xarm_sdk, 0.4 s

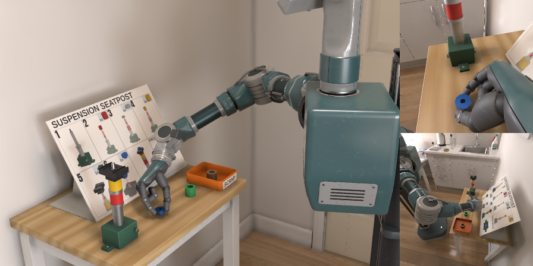R 485 -196 785, -42 51 -75, 77 64 -1, 12, tips 15 28 124, 16 66 125, 7 45 63, -10 42 56, -22 41 51. Base. Camera 137 979 1469, 18 -92 -36, -98 -18 -3
arm.set_servo_cartesian([484.6, -195.6, 784.9, -179.5, -41.3, 129.3])
arm.set_gripper_position(103)
arm.move_thumb(15.2, 28.5, 124.0)
arm.move_index(15.8, 65.5, 125.2)
arm.move_middle(6.6, 44.6, 63.0)
arm.move_ring(-10.4, 42.0, 56.1)
arm.move_little(-21.8, 41.1, 51.3)
base.move(0.0, 0.0, 0.0)

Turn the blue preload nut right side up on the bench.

arm.set_servo_cartesian([484.5, -195.7, 779.5, -179.6, -41.4, 129.3])
arm.set_gripper_position(0)
arm.move_thumb(16.2, 40.2, 120.8)
arm.move_index(17.2, 53.7, 121.8)
arm.move_middle(6.7, 44.6, 62.9)
arm.move_ring(-10.1, 41.8, 56.3)
arm.move_little(-21.0, 40.3, 52.0)
